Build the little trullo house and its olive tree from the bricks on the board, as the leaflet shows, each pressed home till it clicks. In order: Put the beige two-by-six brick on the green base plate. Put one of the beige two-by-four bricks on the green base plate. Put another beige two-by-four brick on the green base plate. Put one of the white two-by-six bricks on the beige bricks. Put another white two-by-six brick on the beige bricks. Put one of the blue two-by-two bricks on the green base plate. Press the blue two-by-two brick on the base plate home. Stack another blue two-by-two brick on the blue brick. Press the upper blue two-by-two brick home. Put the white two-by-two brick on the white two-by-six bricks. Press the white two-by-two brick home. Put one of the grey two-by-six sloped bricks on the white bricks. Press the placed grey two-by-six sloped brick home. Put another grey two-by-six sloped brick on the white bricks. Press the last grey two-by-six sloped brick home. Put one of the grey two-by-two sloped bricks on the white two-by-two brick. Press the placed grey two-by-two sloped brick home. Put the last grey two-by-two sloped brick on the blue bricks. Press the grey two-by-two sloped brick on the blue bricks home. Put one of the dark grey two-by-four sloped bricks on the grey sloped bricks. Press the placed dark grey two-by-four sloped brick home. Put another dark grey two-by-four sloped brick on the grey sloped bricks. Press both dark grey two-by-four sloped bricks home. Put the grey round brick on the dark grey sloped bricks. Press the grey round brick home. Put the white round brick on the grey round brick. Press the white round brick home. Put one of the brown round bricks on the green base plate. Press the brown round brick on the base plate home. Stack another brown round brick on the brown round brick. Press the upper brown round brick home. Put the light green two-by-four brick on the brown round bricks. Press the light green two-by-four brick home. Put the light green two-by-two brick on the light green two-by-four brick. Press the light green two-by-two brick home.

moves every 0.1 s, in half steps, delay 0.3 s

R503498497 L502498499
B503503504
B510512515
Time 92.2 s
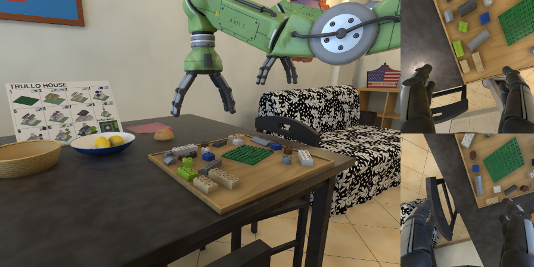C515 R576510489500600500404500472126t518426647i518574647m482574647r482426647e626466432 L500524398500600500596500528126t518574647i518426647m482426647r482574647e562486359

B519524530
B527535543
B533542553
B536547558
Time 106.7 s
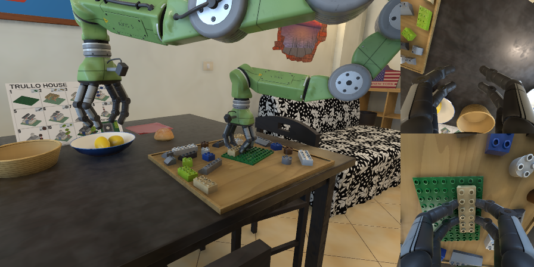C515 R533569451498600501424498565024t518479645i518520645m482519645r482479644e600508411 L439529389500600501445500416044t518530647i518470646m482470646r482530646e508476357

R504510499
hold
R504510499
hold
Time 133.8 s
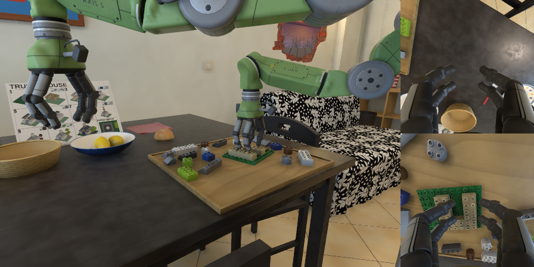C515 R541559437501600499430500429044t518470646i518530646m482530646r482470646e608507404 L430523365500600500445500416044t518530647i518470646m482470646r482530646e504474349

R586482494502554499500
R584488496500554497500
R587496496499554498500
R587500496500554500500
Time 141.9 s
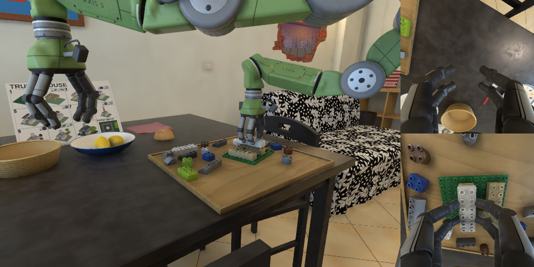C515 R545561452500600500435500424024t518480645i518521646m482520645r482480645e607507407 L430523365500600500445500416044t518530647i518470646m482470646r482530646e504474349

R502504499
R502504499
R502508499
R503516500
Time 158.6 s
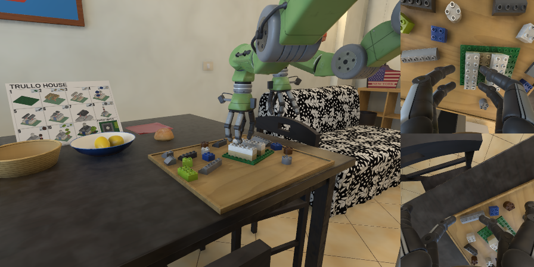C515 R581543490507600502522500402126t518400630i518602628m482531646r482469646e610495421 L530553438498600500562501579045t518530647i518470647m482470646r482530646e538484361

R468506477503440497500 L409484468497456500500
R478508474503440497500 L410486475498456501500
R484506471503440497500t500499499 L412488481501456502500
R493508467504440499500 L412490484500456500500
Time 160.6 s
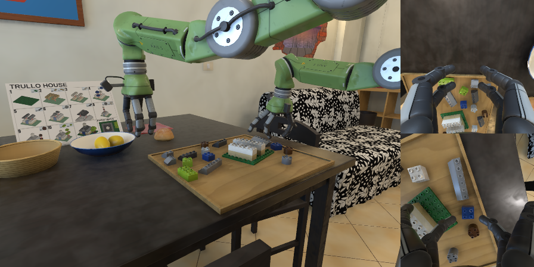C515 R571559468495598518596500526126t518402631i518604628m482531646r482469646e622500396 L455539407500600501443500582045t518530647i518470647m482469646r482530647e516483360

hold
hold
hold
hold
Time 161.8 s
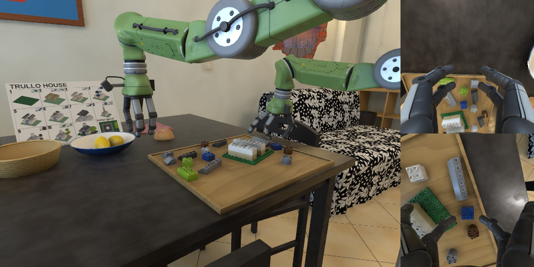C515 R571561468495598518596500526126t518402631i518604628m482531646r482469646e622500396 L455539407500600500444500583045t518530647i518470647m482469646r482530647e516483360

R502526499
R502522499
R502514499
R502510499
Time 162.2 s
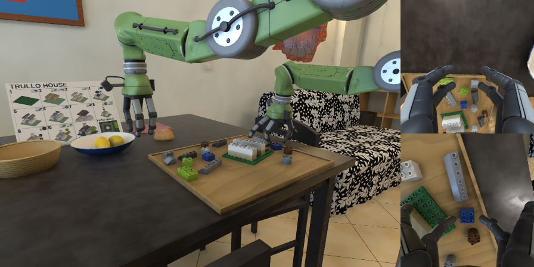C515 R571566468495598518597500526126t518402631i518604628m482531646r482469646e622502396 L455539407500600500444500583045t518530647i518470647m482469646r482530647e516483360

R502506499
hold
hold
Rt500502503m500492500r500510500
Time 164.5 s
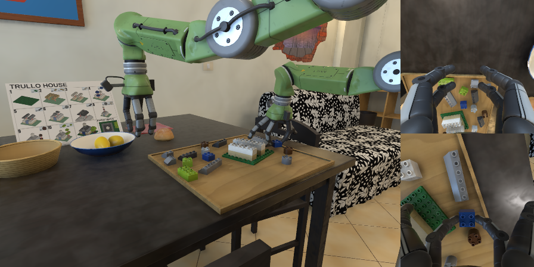C515 R571565467495598519597500525126t518402631i518604628m482521647r482478647e623501395 L455539407500600500444500583045t518530647i518470647m482469646r482530647e516483360

R455464454500554500500
R455474451500556500500
R455482451499554498500
R456488453499552498500
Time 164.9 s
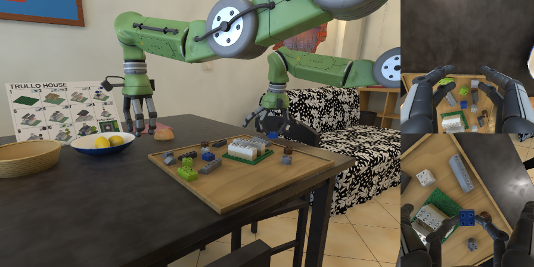C515 R563552459502598519600500492126t518402631i518604628m482521647r482477647e620499398 L455539407500600500444500583045t518530647i518470647m482469646r482530647e516483360

R459494459500548500500
R467502465498542501500
R473508470497534500500
R484516480497522500500
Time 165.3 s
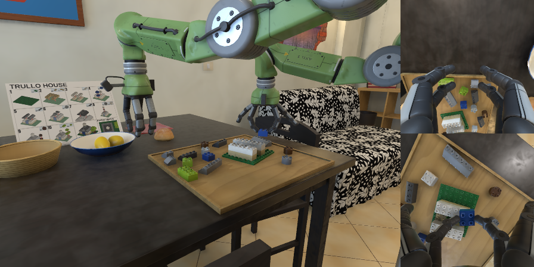C515 R555549450509598518591499458126t518402631i518604628m482521647r482477647e615498401 L455539407500600500444500583045t518530647i518470647m482469646r482530647e516483360

R490520488498512501500
R498520494498506501500
R500514497
R503510500
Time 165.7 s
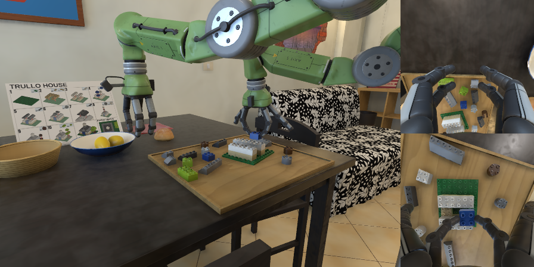C515 R549551444514598514578498437126t518402631i518604628m482521647r482477647e609499403 L455539407500600500444500583045t518530647i518470647m482469646r482530647e516483360

R503506500
R503504500501500502500
R502502499
hold
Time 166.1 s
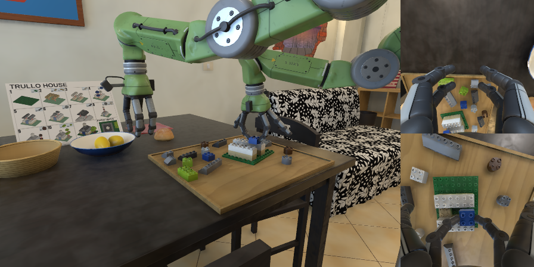C515 R548554444514598513576498435126t518402631i518604628m482521647r482477647e609500403 L455539407500600500444500583045t518530647i518470647m482469646r482530647e516483360

hold
hold
R502500496511500491500
R501500492520500484500
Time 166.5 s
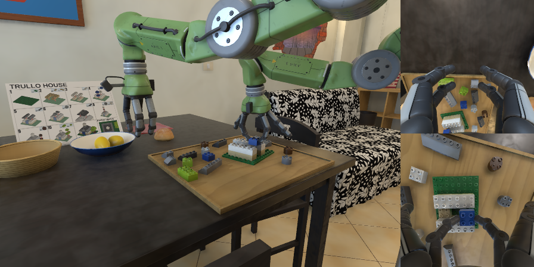C515 R548555444513598514576499435126t518402631i518604628m482521647r482477647e610501403 L455539407500600500444500583045t518530647i518470647m482469646r482530647e516483360

R497498490523500484500
R498498491518500488500
R501502494509500492500
R502504499
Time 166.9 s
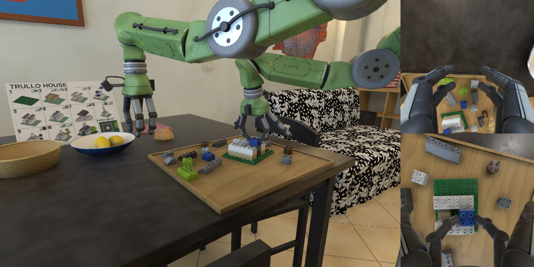C515 R548555443522595524576500435126t518402631i518604628m482521647r482477647e607500402 L455539407500600500444500583045t518530647i518470647m482469646r482530647e516483360

R503506500
hold
R500500497
hold
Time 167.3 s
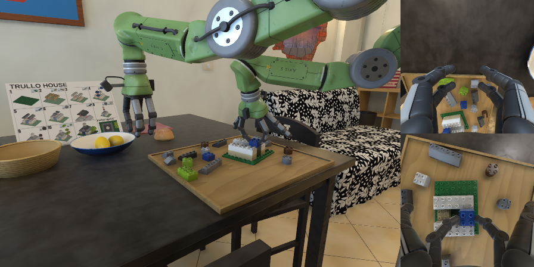C515 R548556442525593528576500435126t518402631i518604628m482521647r482477647e606500402 L455539407500600500444500583045t518530647i518470647m482469646r482530647e516483360

R500502497
R503504497498500501500
R504504502494500505500
R505506503492500509500
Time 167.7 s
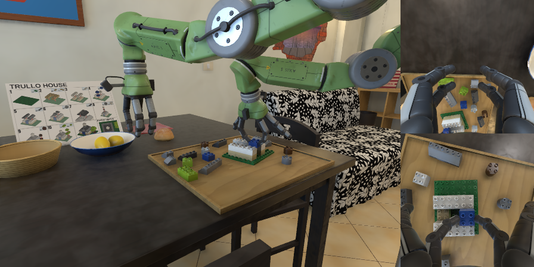C515 R547556442525593528576500435126t518402631i518604628m482521647r482477647e606500402 L455539407500600500444500583045t518530647i518470647m482469646r482530647e516483360

R505506503492500509500
R505506503491500508500
R504502502494500505500
R503502500
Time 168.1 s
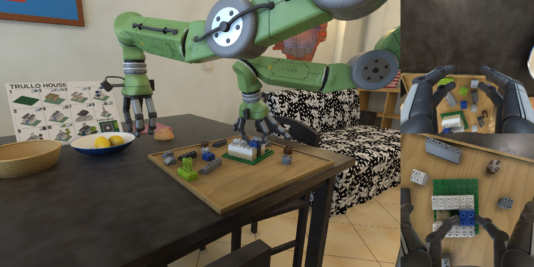C515 R548558442521595524576500435126t518402631i518604628m482521647r482477647e607501402 L455539407500600500444500583045t518530647i518470647m482469646r482530647e516483360

hold
hold
hold
R502504499
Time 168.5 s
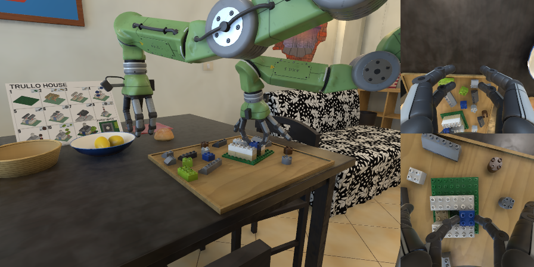C515 R548558443519596521576500435126t518402631i518604628m482521647r482477647e609501402 L455539407500600500444500583045t518530647i518470647m482469646r482530647e516483360

R502512499502500499500
R502518499
R502518499
R502516499
R503514497
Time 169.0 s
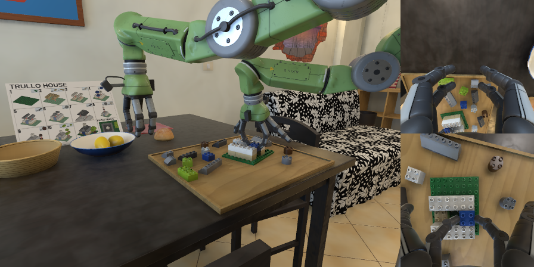C515 R548560443519596522576499435126t518402631i518604628m482521647r482477647e608502402 L455539407500600500444500583045t518530647i518470647m482469646r482530647e516483360

R503510500
R503506500
R502504499
R502502499
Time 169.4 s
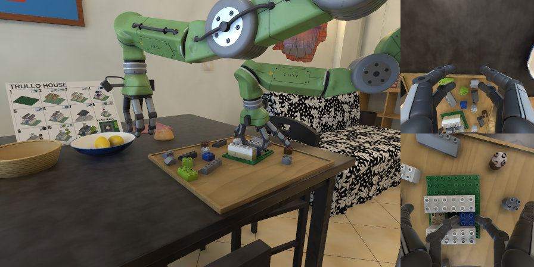C515 R548564442519596522576499435126t518402631i518604628m482521647r482477647e608503402 L455539407500600500444500583045t518530647i518470647m482469646r482530647e516483360

R502502499
R503502500
R502504499
hold
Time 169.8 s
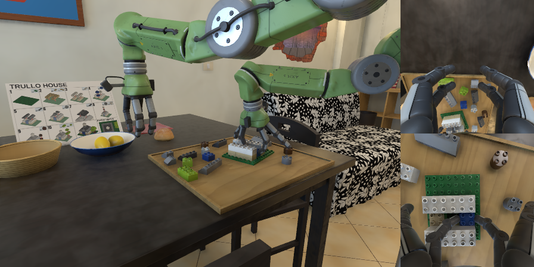C515 R548565442519596522576500435126t518402631i518604628m482521647r482477647e608503402 L455539407500600500444500583045t518530647i518470647m482469646r482530647e516483360

hold
R503502500m500501499r500502499
Rr500503499
Rr500504498
Rr500505498
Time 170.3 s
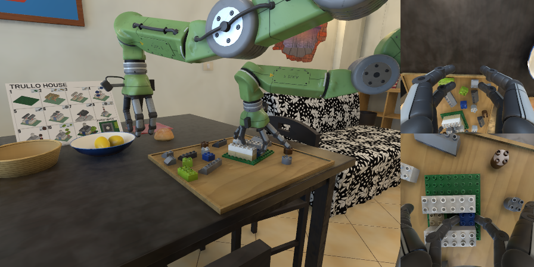C515 R548565443519596522576500435126t518402631i518604628m482521647r482477647e608503402 L455539407500600500444500583045t518530647i518470647m482469646r482530647e516483360

Rm500497500r500506498
Rm500496500
hold
Rt500500501m500511500r500487500
Rm500512499
Rm500512499r500488499
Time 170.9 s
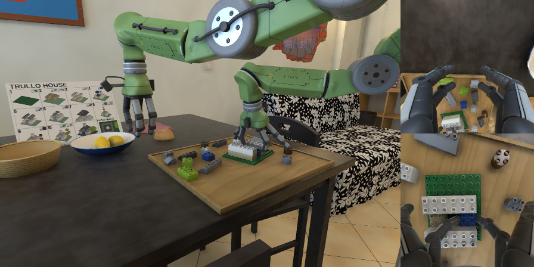C515 R548565443519596522576500435126t518402631i518604628m482523647r482478646e608503402 L455539407500600500444500583045t518530647i518470647m482469646r482530647e516483360

Rr500491500
Rt500499499m500500501r500498500
Rt500498499m500497501r500501501
Rr500502500
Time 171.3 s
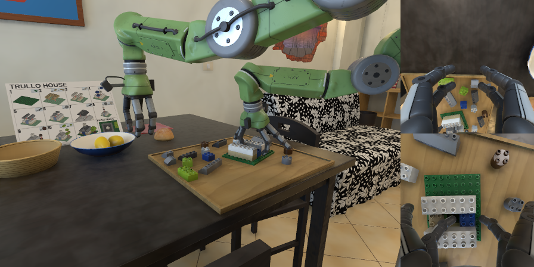C515 R548566443519596522576500435126t518402632i518604628m482533646r482468646e608503402 L455539407500600500444500583045t518530647i518470647m482469646r482530647e516483360

Rt500501500r500502500
Rt500501500
hold
R502500499
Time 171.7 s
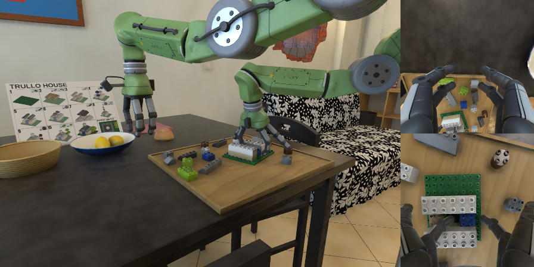C515 R548566443519596522576500435126t518400631i518604628m482532647r482466646e608503402 L455539407500600500444500583045t518530647i518470647m482469646r482530647e516483360

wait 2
R502496499r500501500
R502490499
R502486499
R503482500
R503478500498500501500m500501500
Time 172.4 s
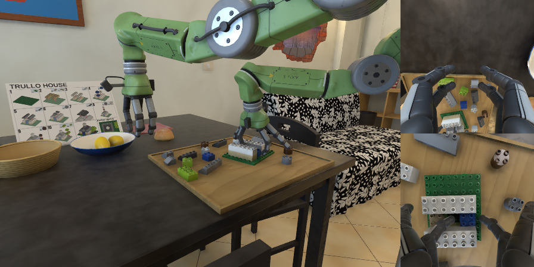C515 R548565442519596522576500435126t518401631i518604628m482532647r482467646e608503402 L455539407500600500444500583045t518530647i518470647m482469646r482530647e516483360

R503478500495500504500
R504488502492500506500
R504500502491500508500
R503506503492500506500
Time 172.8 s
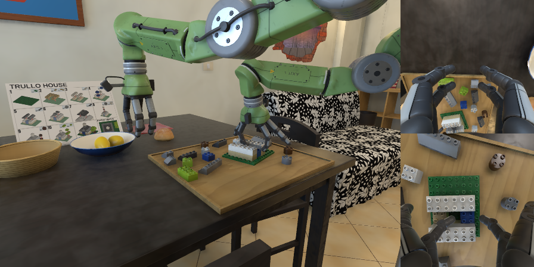C515 R548561443518596521576500435126t518401631i518604628m482532647r482467646e609502402 L455539407500600500444500583045t518530647i518470647m482469646r482530647e516483360

R504504502495500507500
Re503484500
R502500499e500484500 Le498502501
hold
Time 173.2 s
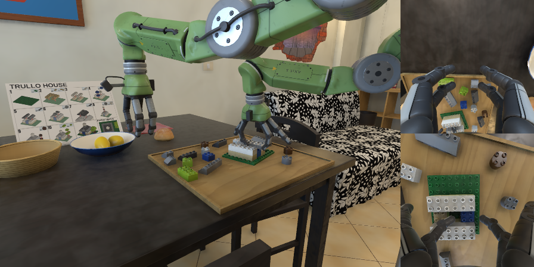C515 R548561443513598515576500435126t518401631i518604628m482532647r482467646e611503402 L455539407500600500444500583045t518530647i518470647m482469646r482530647e516483360

hold
Rt500514511m500491500r500510501
Rt500504503m500490502r500508503
Rt500498499m500490502r500509503
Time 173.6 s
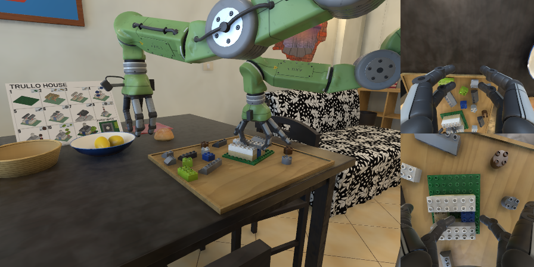C515 R548562443512598515576500435126t518401631i518604628m482532647r482467646e611501402 L455539407500600500444500583045t518530647i518470647m482469646r482530647e516483360

Rt500492494m500489501r500511501
Rt500495496m500487499r500514499
Rt500497498m500486498r500515498
hold
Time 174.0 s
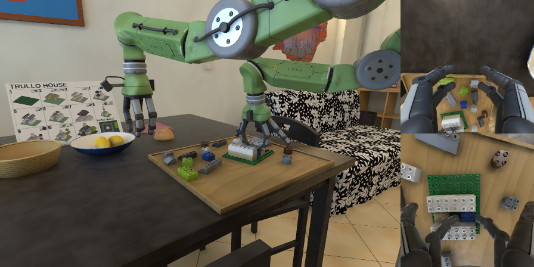C515 R548562443512598515576500435126t518404634i518604628m482523649r482475649e611501402 L455539407500600500444500583045t518530647i518470647m482469646r482530647e516483360

Rt500499499
Rt500499499
hold
Rt500500499
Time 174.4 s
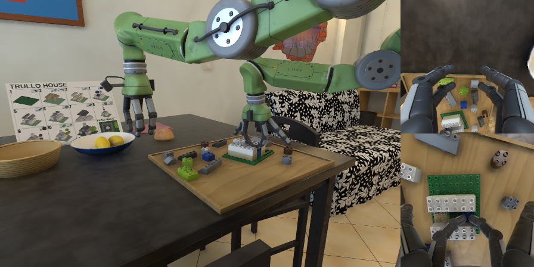C515 R548562443512598515576500435126t518400631i518604628m482509647r482491647e611501402 L455539407500600500444500583045t518530647i518470647m482469646r482530647e516483360

Rt500499500
Rt500498499
R503502497t500498499
R503506497498500501500t500499499
R503510497
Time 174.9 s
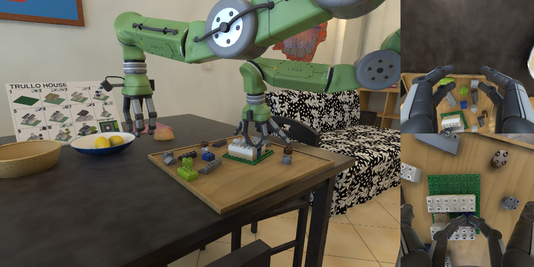C515 R548561443512598515576500435126t518399630i518604628m482508647r482492647e611501402 L455539407500600500444500583045t518530647i518470647m482469646r482530647e516483360

R503512497
R503520497
R503528497r500500499
R503530497m500502501
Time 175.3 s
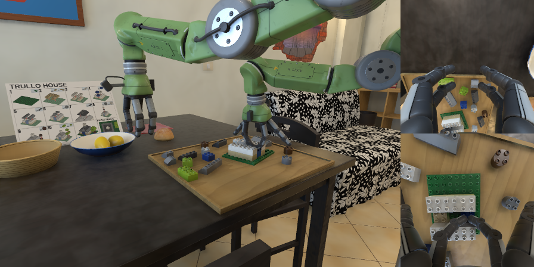C515 R548562443512598515576501435126t518397629i518604628m482508646r482492647e611501402 L455539407500600500444500583045t518530647i518470647m482469646r482530647e516483360

R506534492m500503502r500496503
R506532492m500504503r500495504
hold
R508524491
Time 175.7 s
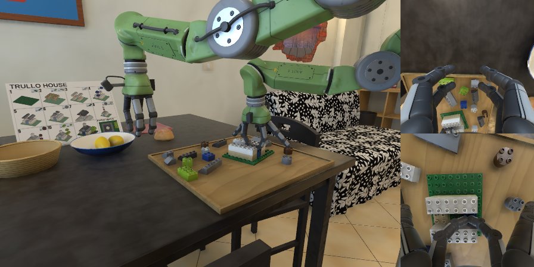C515 R548564444511598515576502435126t518397629i518604628m482507645r482495643e611502402 L456539407500600501444500583045t518530647i518470647m482469646r482530647e516483360

R508516491
R506508492
R508496494
R506482495m500503502r500496504
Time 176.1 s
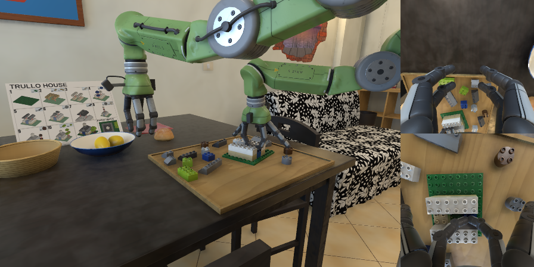C515 R548564444510598515576502435126t518397629i518604628m482506645r482495643e611502402 L456539407500600501444500583045t518530647i518470647m482469646r482530647e516483360

R505468496m500504502r500496504
R503458497m500501500r500499501
R502458499m500499499r500501499
R500462500r500502498
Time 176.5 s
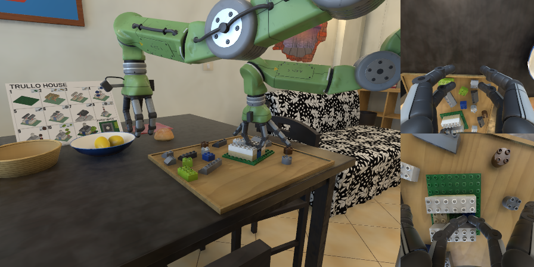C515 R548561443512598514576500435126t518397629i518604628m482509648r482491647e611501402 L455539407500600500444500583045t518530647i518470647m482469646r482530647e516483360

R502472499
R503482500
R503490500
R502496499
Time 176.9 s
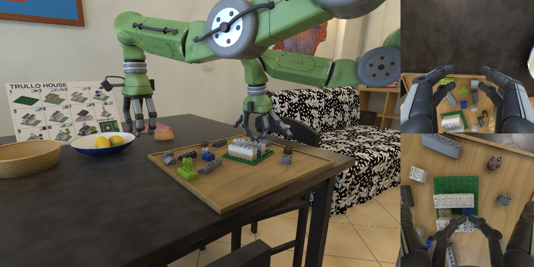C515 R548553443512598514576501435126t518397629i518604628m482509647r482491647e611498402 L455539407500600500444500583045t518530647i518470647m482469646r482530647e516483360

hold
hold
hold
Rt500508507m500509499r500491499
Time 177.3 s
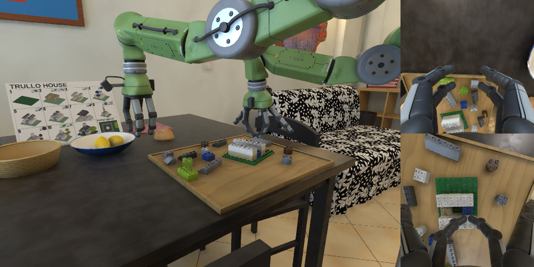C515 R548551443512598514576500435126t518397629i518604628m482509647r482492647e611498402 L455539407500600500444500583045t518530647i518470647m482469646r482530647e516483360

Rt500501500
Rt500499499m500510500r500490500
Rt500497497m500513501r500487501
Rt500501500m500514501r500486501
Rt500501501m500512500r500488500
hold
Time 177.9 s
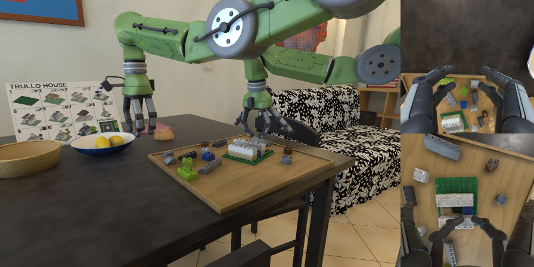C515 R548551443512598514576500435126t518400631i518604628m482516646r482484646e611498402 L455539407500600500444500583045t518530647i518470647m482469646r482530647e516483360

Rt500501500
Rt500500499
Rt500501500
Rt500501500
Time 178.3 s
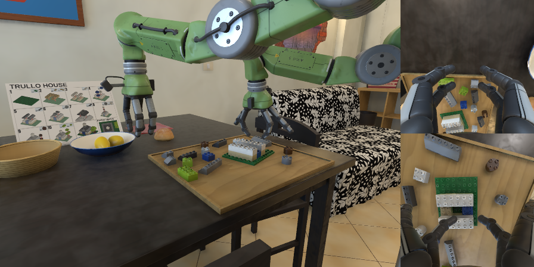C515 R548551443512598514576500435126t518399630i518604628m482530647r482471647e611498402 L455539407500600500444500583045t518530647i518470647m482469646r482530647e516483360

hold
R502498499
R499490498500498500500
R494480499500494500500
R483476498500482500500
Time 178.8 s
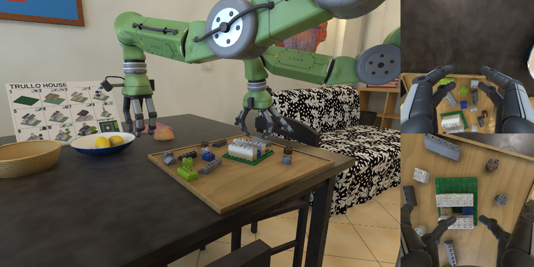C515 R548551443512598514576500435126t518401631i518604628m482531646r482469646e611498402 L455539407500600500444500583045t518530647i518470647m482469646r482530647e516483360

R469476497500472500500
R458480496500460500500
R448482496500452500500
R444490494500448500500
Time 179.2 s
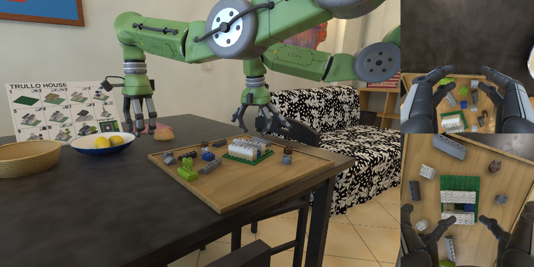C515 R546548442511598515581500442126t518401631i518604628m482531646r482469646e610496402 L455539407500600500444500583045t518530647i518470647m482469646r482530647e516483360

R442494496500446500500
R442498496500446500500
R441500497500446503500
R442504496500446503500
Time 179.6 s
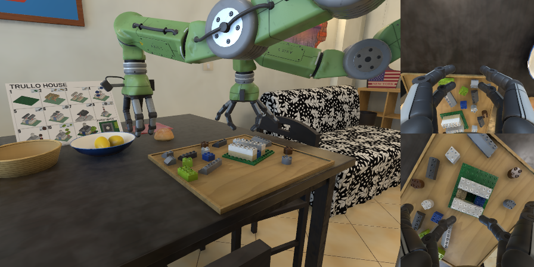C515 R532545442505598518598499478126t518401631i518604628m482531646r482469646e601494404 L455539407500600500444500583045t518530647i518470647m482469646r482530647e516483360

R442508496500444503500
R442512496500444503500
R443516497500446503500
R446520497500450503500
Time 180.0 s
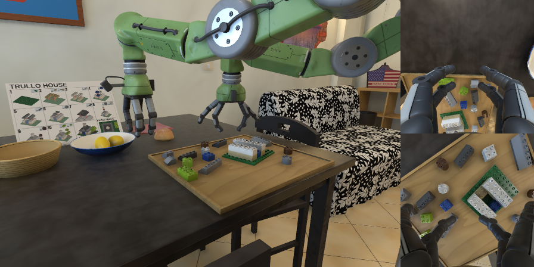C515 R519546441497598519598499518126t518401631i518604628m482531646r482469646e594493406 L455539407500600500444500583045t518530647i518470647m482469646r482530647e516483360

R452524498500454503500
R462530498500462503500
R470534498500470503500
R483532498500480503500
